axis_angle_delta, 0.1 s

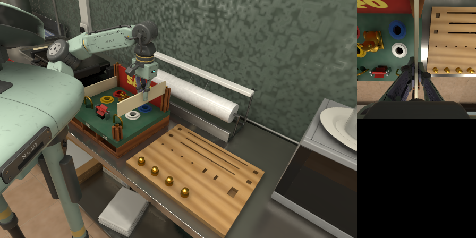R 502 -250 221, 0 0 -100, -47 -88 0, 5. Base. Camera -261 -468 704, 80 7 -59, 17 -98 11

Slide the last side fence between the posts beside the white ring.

position: 0.0 0.0 -2.9; rotation: 0.27 0.68 0.68 0.1; gripper: 0.0
base: 0.0 0.0 0.0
